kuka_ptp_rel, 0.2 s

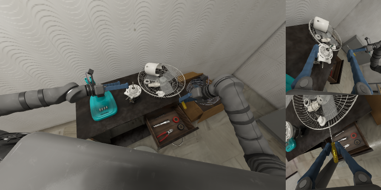R joints 21 38 -18 127 101 -123 -102, 456 -189 425, 24 37 -90, 22 -92 -32, 14. L joints 25 84 -55 132 -130 2 49, 460 203 498, 62 -72 -32, -51 -68 53, 105. Camera 92 12 942, 57 9 -81, 16 -99 0

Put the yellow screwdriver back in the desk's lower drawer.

R: PTP_REL {A1 -0.46, A2 0.46, A3 -0.57, A4 0.83, A5 -0.84, A6 -0.93, A7 -2.00}
R: GRIP(0.3)
L: PTP_REL {A1 -15.89, A2 -3.12, A3 14.52, A4 0.30, A5 -17.73, A6 1.16, A7 10.59}
